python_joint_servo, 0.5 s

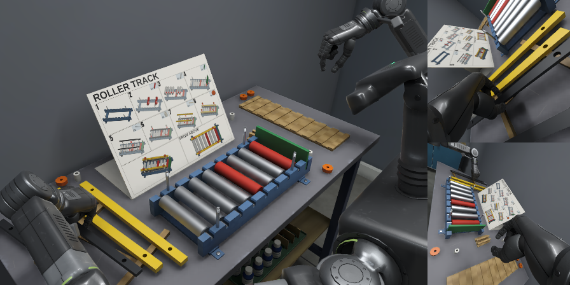R joints 126 74 -66 93 120 -91 -17, 447 -348 283, 11 14 -98, 63 75 18, 9, tips 15 30 124, 16 64 126, 6 43 74, -10 40 66, -21 39 60. L joints 99 57 -70 62 114 -82 -81, 616 393 52, 24 4 -97, -16 99 0, 5, tips 15 -32 124, 16 -59 126, 6 -44 67, -10 -40 59, -21 -40 53. Torso joints 144. Base. Camera 1 607 693, 57 -60 -56, -72 -70 2
right.servo_j([2.206, 1.292, -1.155, 1.615, 2.091, -1.591, -0.301])
right.gripper.move(0.009)
right.move_thumb(0.015, 0.030, 0.124)
right.move_index(0.016, 0.064, 0.126)
right.move_middle(0.006, 0.043, 0.074)
right.move_ring(-0.010, 0.040, 0.066)
right.move_little(-0.021, 0.039, 0.060)
left.servo_j([1.724, 0.994, -1.227, 1.077, 1.981, -1.432, -1.406])
left.gripper.move(0.005)
left.move_thumb(0.015, -0.032, 0.124)
left.move_index(0.016, -0.059, 0.126)
left.move_middle(0.006, -0.044, 0.067)
left.move_ring(-0.010, -0.040, 0.059)
left.move_little(-0.021, -0.040, 0.053)
torso.move(0.144)
base.move(0.000, 0.000, 0.000)

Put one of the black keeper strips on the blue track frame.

right.servo_j([2.209, 1.290, -1.154, 1.613, 2.090, -1.593, -0.300])
right.move_little(-0.021, 0.039, 0.059)
left.servo_j([1.934, 1.010, -1.294, 1.408, 1.789, -1.317, -0.700])
left.gripper.move(0.000)
left.move_thumb(0.016, -0.047, 0.119)
left.move_index(0.019, -0.044, 0.120)
left.move_middle(0.006, -0.045, 0.063)
left.move_ring(-0.010, -0.041, 0.056)
left.move_little(-0.021, -0.041, 0.052)
torso.move(0.143)
